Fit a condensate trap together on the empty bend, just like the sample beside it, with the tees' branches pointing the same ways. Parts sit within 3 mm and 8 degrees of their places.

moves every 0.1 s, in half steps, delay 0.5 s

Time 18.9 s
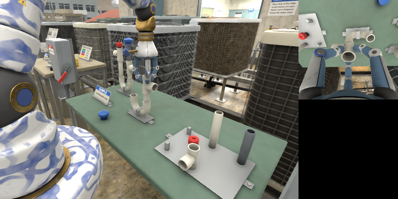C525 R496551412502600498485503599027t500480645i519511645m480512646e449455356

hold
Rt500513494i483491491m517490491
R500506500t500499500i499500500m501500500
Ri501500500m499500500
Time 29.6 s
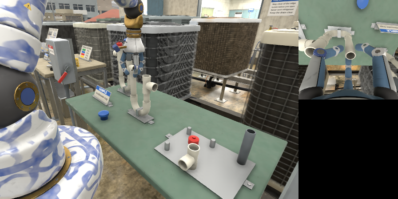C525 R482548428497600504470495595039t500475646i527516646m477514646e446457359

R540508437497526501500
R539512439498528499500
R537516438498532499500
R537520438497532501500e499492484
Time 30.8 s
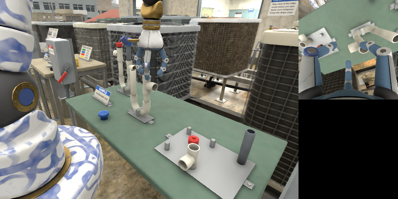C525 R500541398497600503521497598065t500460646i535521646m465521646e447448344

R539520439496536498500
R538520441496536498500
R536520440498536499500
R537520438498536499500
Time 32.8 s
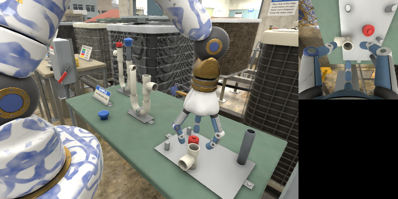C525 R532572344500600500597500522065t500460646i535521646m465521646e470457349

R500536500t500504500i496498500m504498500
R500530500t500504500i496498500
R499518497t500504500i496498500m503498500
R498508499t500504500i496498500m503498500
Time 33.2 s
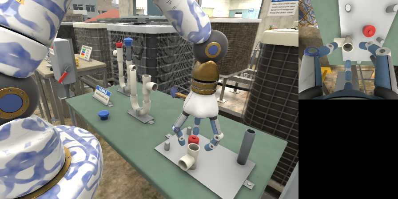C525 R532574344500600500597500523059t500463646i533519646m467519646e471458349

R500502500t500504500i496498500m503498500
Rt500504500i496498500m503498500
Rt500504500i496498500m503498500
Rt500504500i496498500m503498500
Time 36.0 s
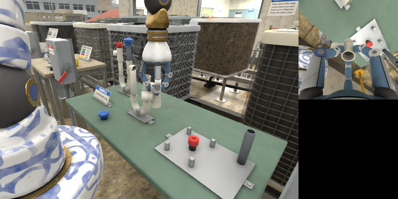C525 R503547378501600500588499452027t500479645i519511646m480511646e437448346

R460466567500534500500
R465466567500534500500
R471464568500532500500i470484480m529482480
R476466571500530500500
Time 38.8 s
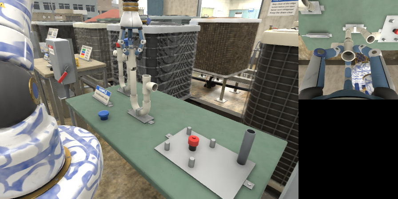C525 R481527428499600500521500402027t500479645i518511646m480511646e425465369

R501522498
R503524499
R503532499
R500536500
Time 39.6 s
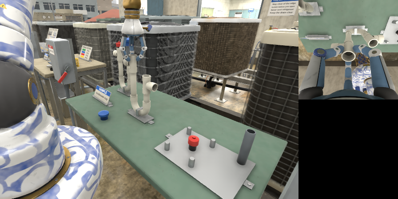C525 R481533429499600501521502402027t500480645i518511645m480512645e425466371

R502514501
R502508501
hold
R500508500
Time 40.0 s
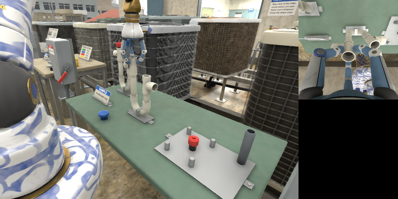C525 R481536429499600502521502402027t500480645i518511645m480512645e424468372

hold
hold
Rt500512495i484491492m516490492
R500506500t500499500i499500500m501500500
R500504500i501500500m499500500
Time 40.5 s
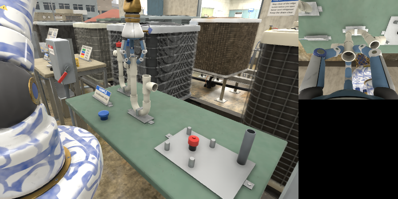C525 R481536429499600501521501402027t500480645i518511645m480512645e424468372

Rt500499500i501501500m499501500
R500500500t500499500i501501500m499501500
R500494500t500498500i502501500m499501500
R501484498t500490500i509505500m492504500
R501472498t500484501i513508500m487507500
R500458500t500484501i513508500
R503450499
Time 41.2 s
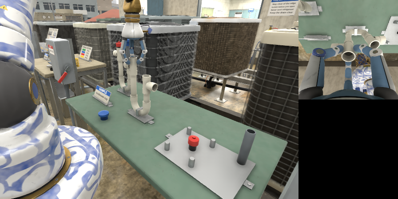C525 R481536429499600501521501402031t500478645i520512646m478513646e424468372

R514456487i504502500
R527470469
R546498447
R558524433
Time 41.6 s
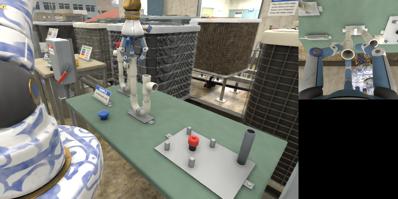C525 R481533429499600501521501402047t500469646i527516646m472516646e424467371

R562542429e514492491
R560550428
R559554429
R559554429
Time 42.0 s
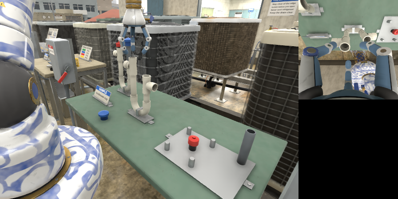C525 R484524426499600501521501402066t500459646i535520646m465521646e427464368

R561554430
R561554430
R559556429
R560556428e543512513
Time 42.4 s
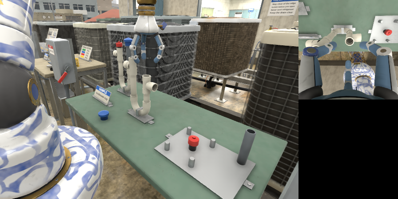C525 R497532411499600501521501402066t500459646i535520646m465521646e430461366

R559554429499500497500
R558554431
R558556431
R558560431
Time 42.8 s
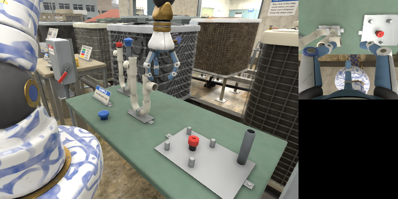C525 R510544396498600501521501402066t500459646i535520646m465521646e438461366

R557564435
R551566441
R538562457
R523554474
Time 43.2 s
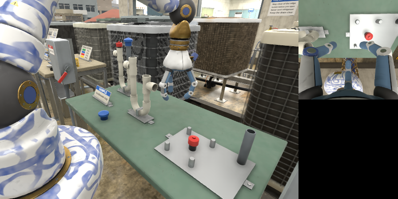C525 R523556380499600501521501402066t500459646i535520646m465521646e448464368

R509532487
R503510495
R500500500
hold
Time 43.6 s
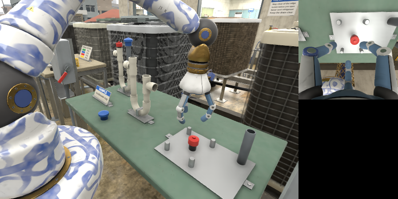C525 R535569366499600500521500402066t500459646i535520646m465521646e463469369

hold
hold
R497514501t500504500i496498500m504498500
R497528501e502518513
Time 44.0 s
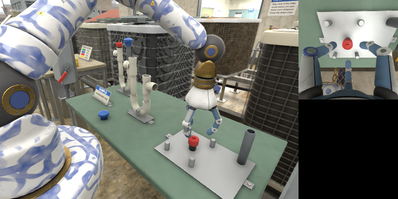C525 R538577362500600500521500402066t500459646i535520646m465521646e468473369

R497540501t500504500e508522515
R497544501t500504500i497498500m504498500
R498540499t500504500i497498500m504498500
R501534498t500504500i497498500m503498500
R500522500t500504500i497498500m503498500
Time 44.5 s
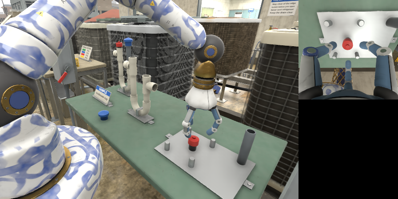C525 R538578363500600500521500402065t500459646i535520646m465520646e469473370

R500510500t500504500i497498500m503498500
R500504500t500504500i497498500m503498500
Rt500504500i497498500m503498500
Rt500504500i497498500m503498500
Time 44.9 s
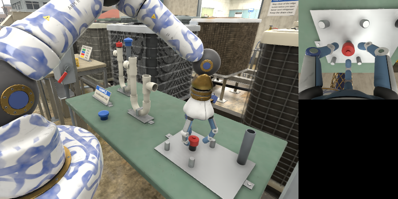C525 R537587363500600500521500402054t500465646i531518646m470518646e471478372

Rt500504500i497498500m503498500
Rt500504500i497498500m503498500
R500496500t500504500i497498500m503498500
R500486500t500504500i497498500m503498500
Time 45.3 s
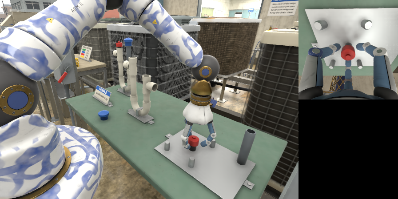C525 R537590363500600500521500402046t500470646i527516646m473516646e472479373

R500472500t500504500i497498500m503498500
R500454500t500499500i500501500m500500501
R497438501t500510496i486493494m514492494
R491422509t500522489i473485484m527484483
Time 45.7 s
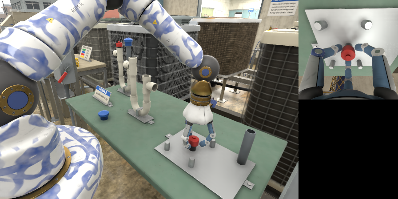C525 R537590363500600500521500402037t500474646i524513646m477514646e472479373

R483410520t500529483i465480475m536479473
R468410535m535480474e439464491
R456418549i467481476
R447426558497500501500
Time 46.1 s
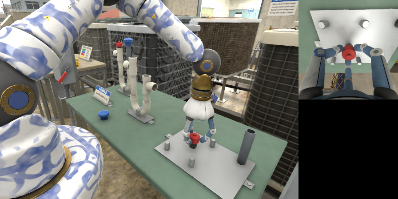C525 R537584363500600500521500402033t500477647i522513646m478513647e470476371

R443432563t500526485
R441438566
R439442570
R437444569
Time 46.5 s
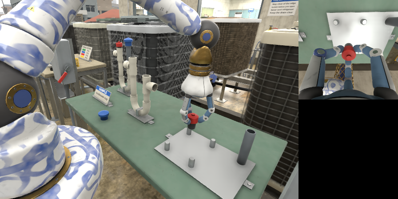C525 R533566367500600501521501402028t500480645i520512645m480512646e460468368

R437446569e449492494
R438446567e454496497
R440446568e460498495
R440444568e466500496
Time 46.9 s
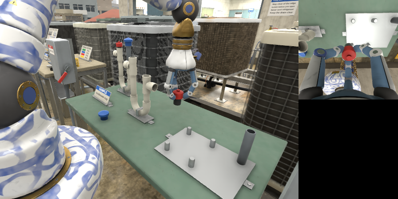C525 R521551380500600500521500402028t500480645i520512645m480512646e446462366

R440444568
R437446569
R437448569
R436450570
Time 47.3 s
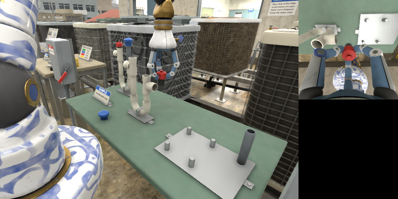C525 R508539395500600500521500402028t500480645i520512645m480512646e434460364

R439454570
R450474557
R463494541
R480502521
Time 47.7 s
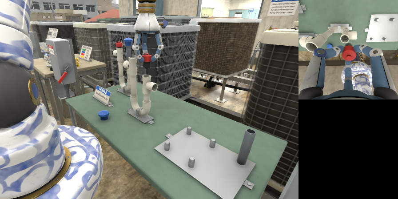C525 R495527410500600500521500402028t500480645i520512645m480512646e428460364

R494500508
hold
hold
R505502503
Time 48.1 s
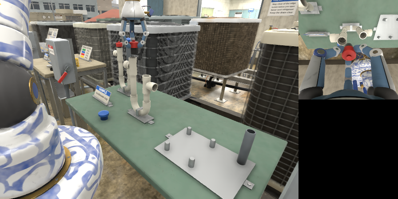C525 R482518424500600500521500402028t500480645i520512645m480512646e425462367

R510506507497500501500
R511510510
R508512506497500501500
R504512502
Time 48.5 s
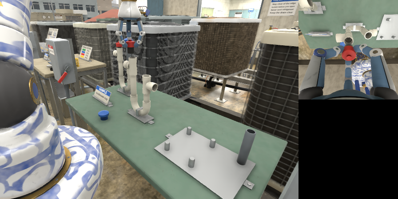C525 R479519427500600500521500402028t500480645i520512645m480512646e425464368

R502514501
R500516500
R500520500
R500522500e492510507
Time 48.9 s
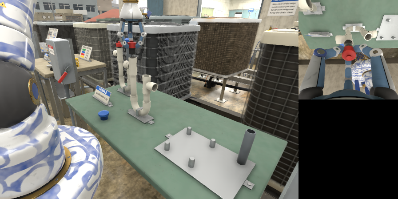C525 R481520429499600498521499402028t500480645i520512645m480512646e427465370

R500524500e491510509
R500536500
R502540501
R502540501
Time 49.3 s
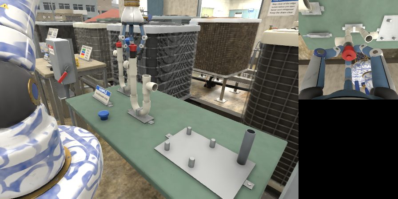C525 R481523429499600498521498402028t500480645i520512645m480512646e427466371

R502532501
R500524500
hold
R501516503
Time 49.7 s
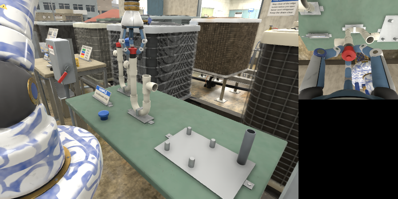C525 R481526429499600498521499402028t500480645i519512645m480512645e426467372

R502508501m534481476
R502508501
R502508501
hold
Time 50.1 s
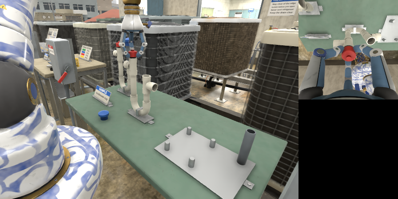C525 R481529429499600499521499402028t500480645i519512644m480512645e425468372

hold
Rt500514494i482489491m519489491
R500506500t500499500i499500500m501500500
R502504501i501500500m499500500
R502504501t500499500i501501500m499501500
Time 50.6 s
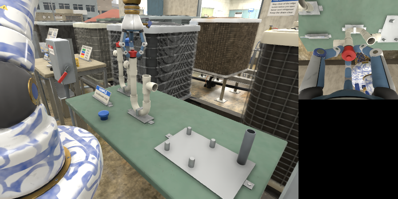C525 R481529429499600498521499402028t500480645i519512645m480512645e425468372

R500502500t500499500i501501500m499501500
R500496500t500498500i502501500m499501500
R500484500t500489501i508504501m493504500
R500472500t500487501i510505501m491505500
R501454498i508504501
R505442496m496502500
R520452483
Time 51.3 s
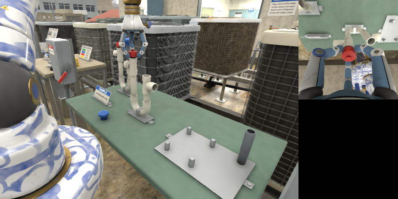C525 R481529429499600498521498402034t500477645i522513645m477513646e425468372

R540476467
R561502448
R574518435e521490491
R580526429
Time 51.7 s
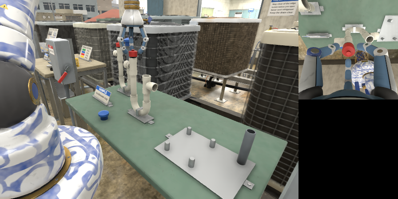C525 R481523429499600498521498402054t500465646i530517646m469517646e426467371

R579530431
R579532431
R579534431
R579534431501500498500
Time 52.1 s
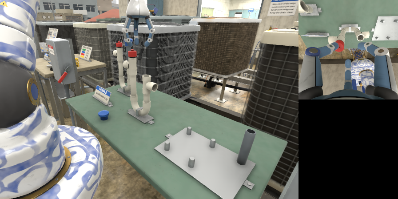C525 R489517422499600498521498402056t500464646i531518646m468518646e431463368

R579534431e542504502
R577532430e546508503
R578534432e553512503
R579534431501500498500e556514500
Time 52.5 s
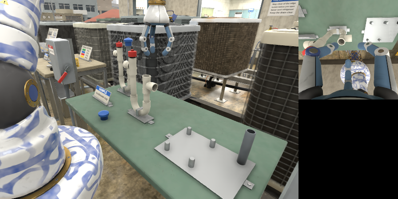C525 R506524407499600498521498402056t500464646i531518646m468518646e437462367

R579534431
R578532432
R578532432501500498500
R579534431
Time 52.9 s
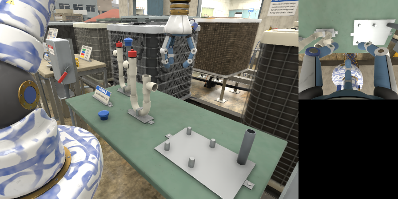C525 R523531392499600499521499402056t500464646i531518646m468518646e447462367

R579534431
R579534431501500498500
R577538430e575538482
R575544433e573544482
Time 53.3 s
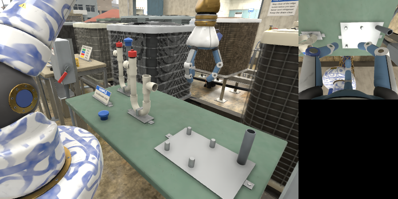C525 R540538377499600499521499402056t500464646i531518646m468518646e461466366

R570550439501500498500
R554554454
R534550470
R514530487
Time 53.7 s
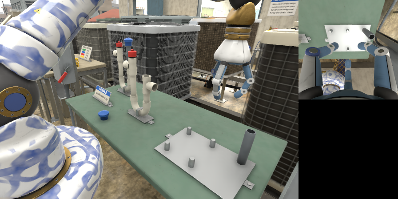C525 R557546362499600499521499402056t500464646i531518646m468518646e477472362

hold
R500500500
hold
hold
